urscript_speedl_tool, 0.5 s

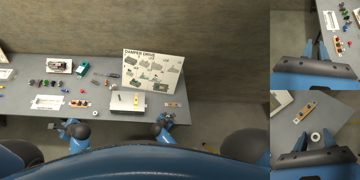R 236 858 260, 49 68 54, 74 0 -68, 50. L -386 676 147, -73 64 22, 30 1 95, 22. Base. Camera 881, 0 87 49, 100 0 0

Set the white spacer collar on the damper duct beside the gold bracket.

speedl(in_tool([-0.001, 0.000, 0.001, 0.00, 0.00, 0.00]), a=5) # right
rq_move(254) # right
speedl(in_tool([0.000, 0.000, 0.000, 0.00, 0.00, 0.00]), a=5) # left
rq_move(196) # left
set_base([0.000, 0.000, 0.000])
